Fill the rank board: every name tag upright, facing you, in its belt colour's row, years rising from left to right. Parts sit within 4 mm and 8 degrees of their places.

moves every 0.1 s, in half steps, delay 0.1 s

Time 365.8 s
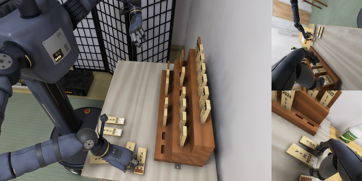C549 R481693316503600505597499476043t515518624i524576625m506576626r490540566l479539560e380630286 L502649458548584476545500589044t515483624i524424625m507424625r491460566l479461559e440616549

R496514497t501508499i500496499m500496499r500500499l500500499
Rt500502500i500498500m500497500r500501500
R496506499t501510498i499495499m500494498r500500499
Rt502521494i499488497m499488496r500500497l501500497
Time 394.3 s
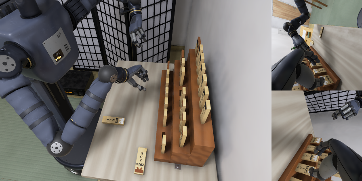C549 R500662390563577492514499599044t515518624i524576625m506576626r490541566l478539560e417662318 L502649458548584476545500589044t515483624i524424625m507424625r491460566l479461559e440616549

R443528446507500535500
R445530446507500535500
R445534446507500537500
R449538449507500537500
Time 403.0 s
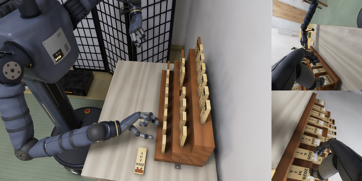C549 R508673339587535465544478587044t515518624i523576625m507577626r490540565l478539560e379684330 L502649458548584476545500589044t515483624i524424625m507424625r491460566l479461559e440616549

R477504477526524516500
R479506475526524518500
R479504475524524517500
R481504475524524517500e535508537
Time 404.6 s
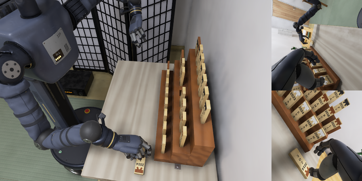C549 R494681315524595477597478510044t515518624i523576625m507577626r490540566l478539560e395684337 L502649458548584476545500589044t515483624i524424625m507424625r491460566l479461559e440616549

R498520473526522518500
R501520476526524518500e547482492
R504518482524522517500e542480486
R504514488516516512500e534482487
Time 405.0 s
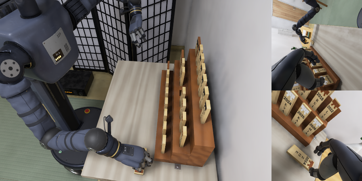C549 R494685310508599494599492490044t515518624i523576625m507577626r490540566l478539560e402681335 L502649458548584476545500589044t515483624i524424625m507424625r491460566l479461559e440616549

R501510492511512508500e524486489
hold
hold
R498502500
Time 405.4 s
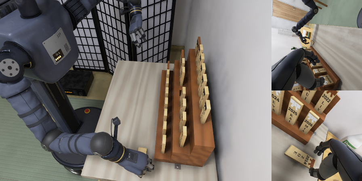C549 R495687309502600500598498482044t515518624i523576625m507577626r490540566l478539560e403680333 L502649458548584476545500589044t515483624i524424625m507424625r491460566l479461559e440616549

R498502500
R498502500502500500500
hold
R498510500
R498526500
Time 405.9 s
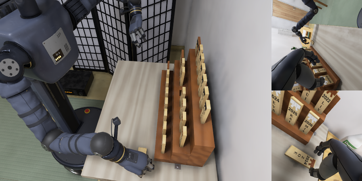C549 R495688310502600501598498482044t515518624i523576625m507577626r490540566l478539560e403680333 L502649458548584476545500589044t515483624i524424625m507424625r491460566l479461559e440616549

R498534500500498500500
R496532499
R496524499t500508500i500491500m500491499
R498518498t500503500i500498500m500497499
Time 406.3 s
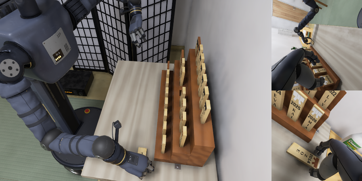C549 R495694310502600501599498483041t515519624i523575626m507575626r490540566l478539560e401682335 L502649458548584476545500589044t515483624i524424625m507424625r491460566l479461559e440616549

R498512498t501513498i500494499m500493498r500501499l501500498
Rt500499500i500494500m500495500r500500501l501500500
Ri500495500m500501500
Rt500509498i500496499m499497499r500500499l500501500
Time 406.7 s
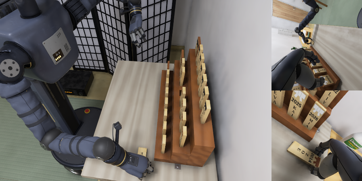C549 R495695310502600501599498483034t515521624i524569626m507570625r490540566l479539559e401682335 L502649458548584476545500589044t515483624i524424625m507424625r491460566l479461559e440616549

Rt502524494i499493498m499493497r500500497l500500498
R496498499498498498500t503533489i498488496m499487495
R496490501495496495500t503529490r500500497l500500497
R497476504489490492500t503529490i498484495m500485495r500500497l501500497
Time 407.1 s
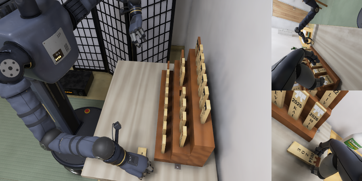C549 R495694310503600499599497485030t515525624i523570625m506571624r490540563l479539557e400682335 L502649458548584476545500589044t515483624i524424625m507424625r491460566l479461559e440616549

R499456506482484487500r500500497
R502442512476480483500r500500497l501501498
R505434519476478483500i499485496r500500497l500500498
R507432523476478483500
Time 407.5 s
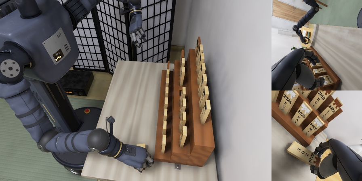C549 R497680313518597482598482503030t515525624i524570625m507570624r490540559l479540554e398682333 L502649458548584476545500589044t515483624i524424625m507424625r491460566l479461559e440616549

R512432528476478483500r500501498l500500498
R516436532476478483500
R517440537476480481500e523488491
R517444541476480481500r499501499l500501499e525488493
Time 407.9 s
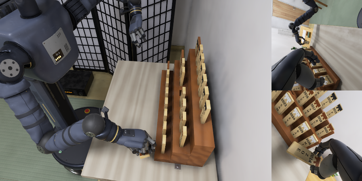C549 R501667319533590470594472521030t515525624i524570625m507570625r491541558l479540552e399680330 L502649458548584476545500589044t515483624i524424625m507424625r491460566l479461559e440616549

R520448545476478483500
R523452550476478483500
R525458552478478483500r500501499l500501499
R525462554478478483500
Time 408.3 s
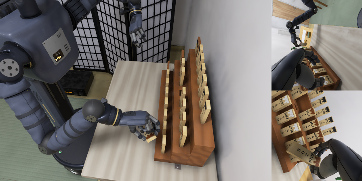C549 R507655330550578461585466541030t515525624i524570625m507570625r490542557l478541551e403679330 L502649458548584476545500589044t515483624i524424625m507424625r491460566l479461559e440616549

R527466556476478483500
R528470558476478481500e531490508
R528474560476478481500e531490508
R528480560476478483500e533490511
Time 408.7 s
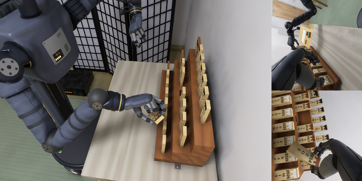C549 R514647343566562458571465561030t515525624i524570625m507570625r490542556l478542551e407677331 L502649458548584476545500589044t515483624i524424625m507424625r491460566l479461559e440616549

R530482563476478483500e535490513
R532484563476478481500e535488513
R532488563476478481500e535488511
R532490561476478483500e537484509
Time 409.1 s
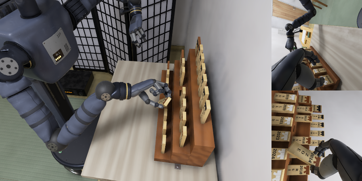C549 R523642360582542461553470580030t515525624i524570625m507570625r490542556l478542551e411676331 L502649458548584476545500589044t515483624i524424625m507424625r491460566l479461559e440616549

R532494561476478483500e537482509
R534496561476478481500t504530490r500501500e539480509
R534500561476478483500e541478508
R536504561478478483500e544474504
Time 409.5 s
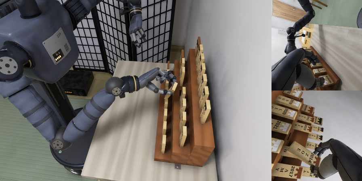C549 R531641372591526468538479590030t515525624i524570625m507570625r490543556l478542551e417672332 L502649458548584476545500589044t515483624i524424625m507424625r491460566l479461559e440616549

R538508560478478483500e546470502
R537516552476478483500e545464496
R535524541476478483500e541464496
R527526524480482485500e533468494
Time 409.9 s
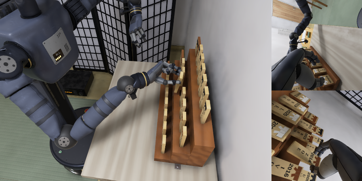C549 R540643385598508480520493598030t516525624i524570625m507570625r490543556l478542551e423667330 L502649458548584476545500589044t515483624i524424625m507424625r491460566l479461559e440616549

R515522510486486488500e525472491
R506514501491490493500e521478493
Re518486500
R496502497
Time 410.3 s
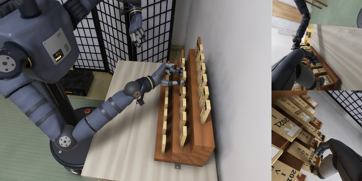C549 R543646387599501487513499599030t516525624i524570625m507570625r490543556l478542551e425664327 L502649458548584476545500589044t515483624i524424625m507424625r491460566l479461559e440616549

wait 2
R496500497
R497502495500502500500
R497506495
R496510497
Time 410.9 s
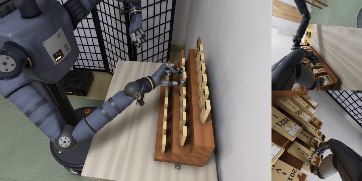C549 R543646386599501486514499599030t516525624i524570625m507570625r490543556l478542551e424664327 L502649458548584476545500589044t515483624i524424625m507424625r491460566l479461559e440616549

R496510497e509504521
R496512497e509506521
R496512499500500498500e510502517
R496512499e512500516
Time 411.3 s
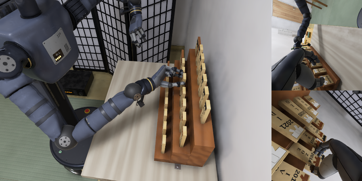C549 R543649386599501486514499599030t516525624i524570625m507570625r490543556l478542551e423666329 L502649458548584476545500589044t515483624i524424625m507424625r491460566l479461559e440616549

R496510499e512498514
R496510499
R496512499
R496512499
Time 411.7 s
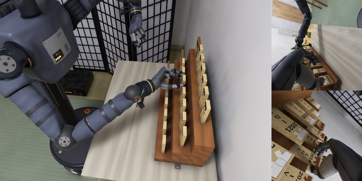C549 R543651386599500486514499599030t516525624i524570625m507570625r490543556l478542551e422667329 L502649458548584476545500589044t515483624i524424625m507424625r491460566l479461559e440616549

R496512499
R496512499
hold
hold
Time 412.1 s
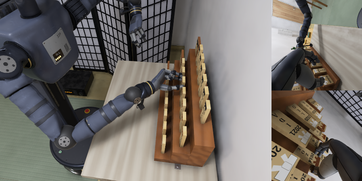C549 R543653386599500486514499599030t516525624i524570625m507570625r490543556l478542551e422668330 L502649458548584476545500589044t515483624i524424625m507424625r491460566l479461559e440616549

R496502497t503527491i498486496m499487496
R496500497t501513497i499494498m500494498
Rt500499500i500501500m501500500
Rt500498500i500502500m500502500
Rt500497500i500503500m500503500
R492500499t500497500i500504500m500504500
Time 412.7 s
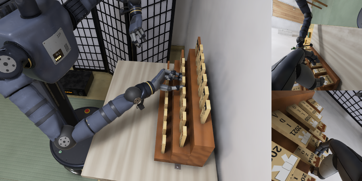C549 R543653386599500486514499599035t515522624i524572625m507572625r490543556l478542551e422668330 L502649458548584476545500589044t515483624i524424625m507424625r491460566l479461559e440616549

R484496502500500502500t500494500i500504500m500505500r500498502l500499501
R476488501501500506500t500496500m500502500r500499504l501498505
R459478490503502508500r500497505l500499504
R440470478502502512500r500499506l500499503
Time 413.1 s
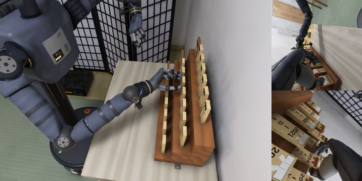C549 R539651386599504486514499599043t515518624i524576625m507576625r490541559l479540554e419670330 L502649458548584476545500589044t515483624i524424625m507424625r491460566l479461559e440616549

R430464464502500512500l500500502
R426460453502500512500t500496500i500504500m499505500r500501503
R427460446502500514500t500493500i500507500m499507500r500500502l500500502
R429462442502500514500r500500502
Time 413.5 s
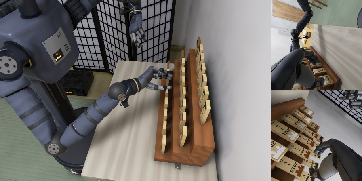C549 R524644378598514486514499599047t515516624i524578625m506578625r490541564l478540556e410669320 L502649458548584476545500589044t515483624i524424625m507424625r491460566l479461559e440616549

R432462438502500514500l500500502e481464445
R434462436502502514500e482458443
R434460436504502515500
R434462436504500515500l501500501
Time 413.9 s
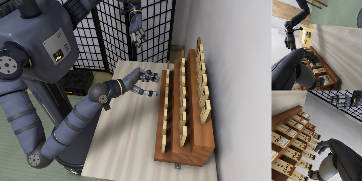C549 R510636365596525486515500599057t515511624i524583625m506583625r490540566l478540558e401661306 L502649458548584476545500589044t515483624i524424625m507424625r491460566l479461559e440616549

R434462434502500514500
R434462434502500514500
R439466443502500514500l500499501
R448470453502502514500e484454470
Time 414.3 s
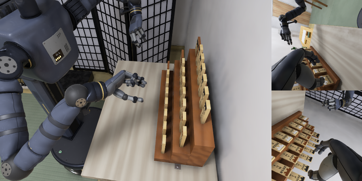C549 R496627352593535486514500599057t515510624i524583625m506583625r490540566l479540559e390650295 L502649458548584476545500589044t515483624i524424625m507424625r491460566l479461559e440616549

R462478465503502510500
R475488476503500506500
R486498488501500504500
hold
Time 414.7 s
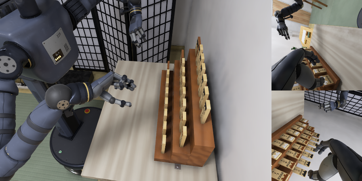C549 R489623345590542486515500599057t515510624i524583625m506583625r490540566l479539560e385645291 L502649458548584476545500589044t515483624i524424625m507424625r491460566l479461559e440616549

hold
hold
R497502495
hold
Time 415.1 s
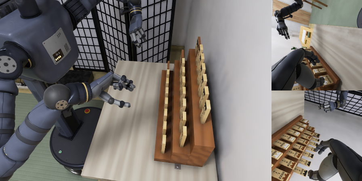C549 R489623345590542486515500599057t515510624i524583625m506583625r490540566l479539560e385645291 L502649458548584476545500589044t515483624i524424625m507424625r491460566l479461559e440616549

hold
hold
hold
hold
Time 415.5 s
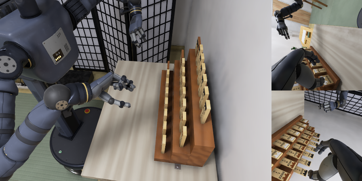C549 R489623345590542486515500599057t515510624i524583625m506583625r490540566l479539560e385645291 L502649458548584476545500589044t515483624i524424625m507424625r491460566l479461559e440616549

done
